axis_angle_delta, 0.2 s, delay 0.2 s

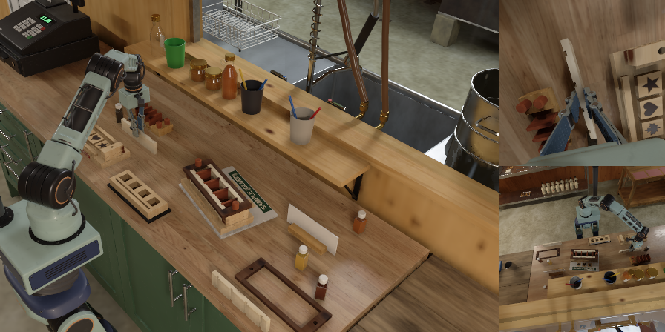R 543 377 959, 0 -1 -100, -100 2 0, 13. Base. Camera -349 -1091 2103, 57 55 -61, 72 -69 4

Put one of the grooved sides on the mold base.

position: -0.8 0.4 7.6; rotation: 0.78 -0.52 -0.34 0.1; gripper: 0.0
base: 0.0 0.0 0.0
